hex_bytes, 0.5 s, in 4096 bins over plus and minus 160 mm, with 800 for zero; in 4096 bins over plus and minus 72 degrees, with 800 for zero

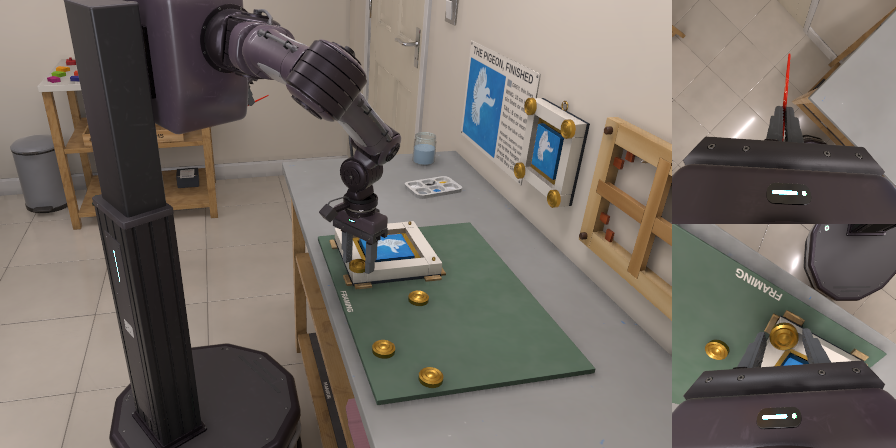R 54 660 1063, 0 100 0, -72 0 69, 52. L -263 528 1783, 26 91 33, 79 0 -62, 3. Base. Camera 725, 0 47 88, 100 -1 0

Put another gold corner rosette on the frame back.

7605B66FF80080080078E7FD7F5800800800800FFF800800800
